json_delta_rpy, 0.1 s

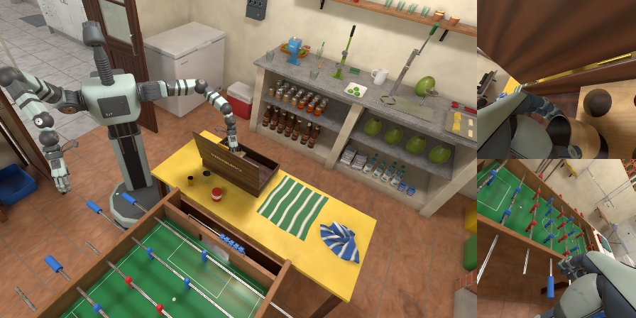R 519 -246 319, 0 0 -100, 100 0 0, 81, tips 13 -10 103, 18 89 104, 3 90 105, -11 90 102. L 383 602 119, -1 1 -100, -99 10 1, 42, tips 14 -12 104, 20 -65 105, 6 -68 106, -8 -36 46. Base. Camera 1474 92 1281, -62 33 -71, 39 92 8

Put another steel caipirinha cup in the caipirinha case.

{"left": {"position": {"x": -0.1, "y": -0.3, "z": -1.1}, "grip": 0.33, "thumb": {"thumb_x": -0.3, "thumb_y": 3.5, "thumb_z": 1.0}, "index": {"index_x": 0.2, "index_y": -2.0, "index_z": 0.5}, "middle": {"middle_x": 0.1, "middle_y": -2.6, "middle_z": 1.0}}}
